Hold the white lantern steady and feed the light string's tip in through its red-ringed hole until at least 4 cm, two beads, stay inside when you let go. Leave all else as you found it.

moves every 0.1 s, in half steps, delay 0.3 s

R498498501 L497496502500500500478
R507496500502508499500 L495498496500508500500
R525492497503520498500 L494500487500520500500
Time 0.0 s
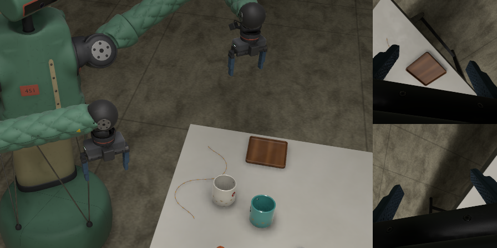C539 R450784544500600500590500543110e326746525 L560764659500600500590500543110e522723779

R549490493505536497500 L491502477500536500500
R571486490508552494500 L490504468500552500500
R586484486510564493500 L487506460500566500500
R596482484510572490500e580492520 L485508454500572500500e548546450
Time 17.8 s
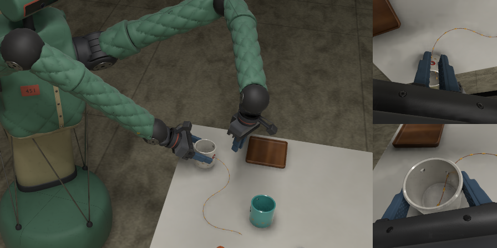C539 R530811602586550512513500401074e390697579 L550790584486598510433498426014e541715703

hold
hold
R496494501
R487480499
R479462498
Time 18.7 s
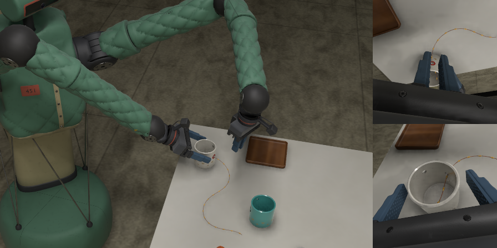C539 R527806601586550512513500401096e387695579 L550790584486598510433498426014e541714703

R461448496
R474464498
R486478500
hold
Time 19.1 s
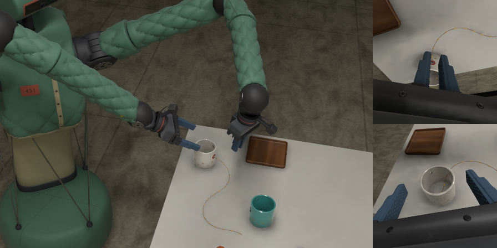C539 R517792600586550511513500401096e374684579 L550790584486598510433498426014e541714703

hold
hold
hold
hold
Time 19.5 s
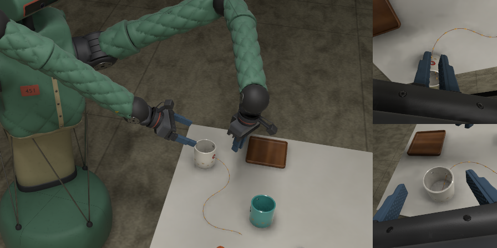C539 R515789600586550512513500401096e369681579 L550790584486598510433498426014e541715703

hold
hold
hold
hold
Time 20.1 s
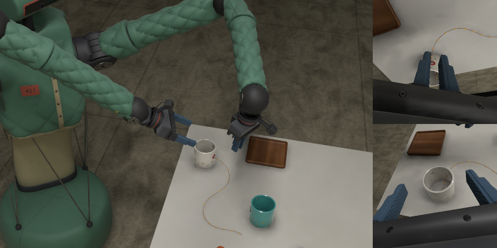C539 R515789600586550512513500401096e369681579 L550790584486598510433498426014e541715703

done
